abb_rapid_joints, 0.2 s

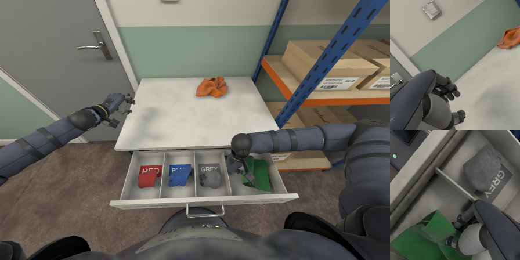R joints 72 52 -106 126 61 -82 -7, 327 -251 723, -3 -72 -70, 4 70 -72, 3, tips 16 31 125, 22 51 126, 4 48 126, -12 47 121, -27 49 109. L joints 52 65 -65 103 25 -17 51, 636 266 875, 53 -21 -82, -76 31 -58, 27, tips 15 -26 125, 21 -67 126, 4 -68 125, -12 -68 121, -27 -70 109. Torso joints 605. Base. Head -5 52. Camera 125 -7 1310, 61 -5 -79, -9 -100 0
T_ROB_R: MoveAbsJ [72.0,51.7,-106.2,126.2,60.8,-82.0,-6.7], vmax, fine, tool0;
T_ROB_R: g_MoveTo 3.4;
T_ROB_R: Set_thumb [16.4,31.3,125.4];
T_ROB_R: Set_index [21.8,51.0,125.9];
T_ROB_R: Set_middle [4.3,48.4,126.1];
T_ROB_R: Set_ring [-12.4,47.3,121.3];
T_ROB_R: Set_little [-27.2,48.8,109.4];
T_ROB_L: MoveAbsJ [51.8,65.1,-65.1,103.0,24.8,-17.2,50.6], vmax, fine, tool0;
T_ROB_L: g_MoveTo 26.6;
T_ROB_L: Set_thumb [15.0,-25.9,124.5];
T_ROB_L: Set_index [21.0,-67.3,125.6];
T_ROB_L: Set_middle [4.4,-67.8,125.2];
T_ROB_L: Set_ring [-12.3,-68.0,121.3];
T_ROB_L: Set_little [-27.2,-69.7,108.9];
Set_torso [605.4];
Set_base [0.0,0.0,0.0];
Set_head [-5.0,52.0];

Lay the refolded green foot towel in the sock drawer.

T_ROB_R: MoveAbsJ [72.6,52.6,-105.5,127.0,62.1,-81.1,-8.4], vmax, fine, tool0;
T_ROB_R: g_MoveTo 0.1;
T_ROB_R: Set_thumb [19.8,72.0,105.9];
T_ROB_R: Set_index [17.8,27.6,114.7];
T_ROB_R: Set_middle [4.9,36.9,119.7];
T_ROB_R: Set_ring [-12.3,47.6,121.9];
T_ROB_R: Set_little [-27.1,48.7,109.4];
T_ROB_L: g_MoveTo 26.5;
T_ROB_L: Set_thumb [15.0,-25.4,124.6];
T_ROB_L: Set_index [21.1,-67.2,125.6];
T_ROB_L: Set_middle [4.5,-67.7,125.2];
T_ROB_L: Set_ring [-12.2,-67.9,122.1];
T_ROB_L: Set_little [-27.4,-69.6,109.2];
Set_head [-4.9,52.0];
